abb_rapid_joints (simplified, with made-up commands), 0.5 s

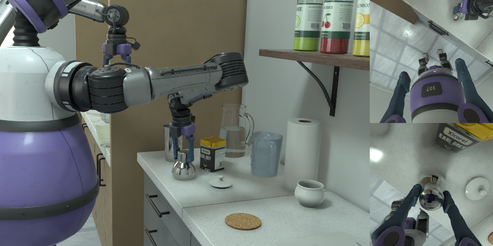R joints 101 43 -119 102 -93 66 -106, 506 -243 77, 11 -3 -99, -26 -97 0, 45. L joints 141 -1 -113 90 -37 75 -108, 373 -56 344, 0 0 -100, 0 -100 0, 100. Torso joints 300. Camera -812 -880 519, 88 42 -21, 44 -90 3
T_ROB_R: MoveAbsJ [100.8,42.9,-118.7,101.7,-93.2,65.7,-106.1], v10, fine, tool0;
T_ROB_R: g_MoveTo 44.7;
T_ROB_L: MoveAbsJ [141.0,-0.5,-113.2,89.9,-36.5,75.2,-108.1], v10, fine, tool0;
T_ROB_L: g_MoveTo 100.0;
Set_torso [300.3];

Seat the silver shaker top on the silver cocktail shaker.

T_ROB_R: MoveAbsJ [108.4,39.4,-113.5,97.4,-84.7,73.6,-109.4], v300, fine, tool0;
T_ROB_R: g_MoveTo 34.9;
T_ROB_L: MoveAbsJ [141.0,-0.5,-113.2,90.0,-36.6,75.2,-108.0], v10, fine, tool0;
